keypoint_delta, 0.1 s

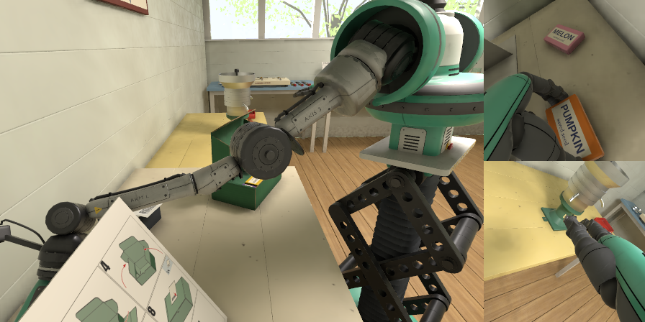R 296 256 1161, -13 98 15, -63 -20 75, 29, tips 55 104 74, 27 143 97, 4 153 102, -18 145 98, -40 123 85. L -314 443 258, -17 99 -1, -7 -1 100, 81, tips 15 3 125, 23 -94 127, 6 -92 125, -10 -43 56, -22 -41 51. Base. Camera 470, -1 40 92, 100 1 0

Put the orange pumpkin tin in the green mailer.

R501500500496499504502501497t501499501i500500500m500500501r500499501l500500500 L500474518505501486495501516t499486502i500501500m500513499r500501500l500500500 B500500500
